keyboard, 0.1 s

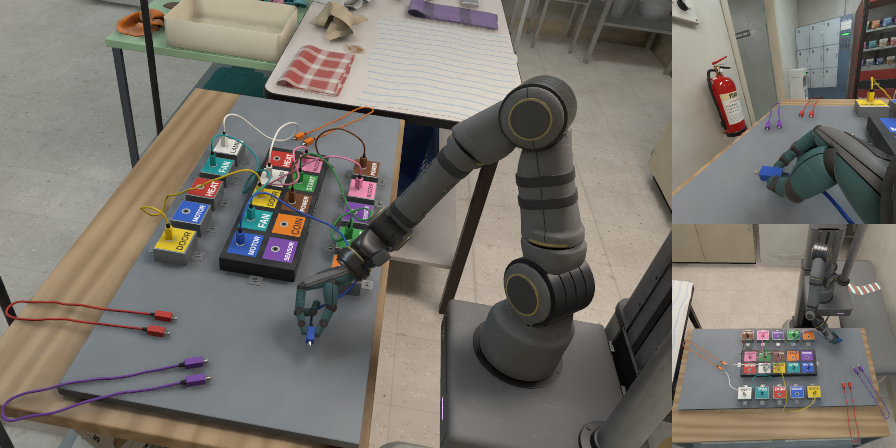R 22 720 601, -11 63 -77, -99 0 14, 2, tips 12 27 104, 15 48 105, 6 37 58. Base. Camera 780, 6 63 77, 100 -9 0

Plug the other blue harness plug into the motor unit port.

> a6 r28 w4 i2 x2 thumb 1 2 -1 index 0 -2 -1 middle 0 0 -1
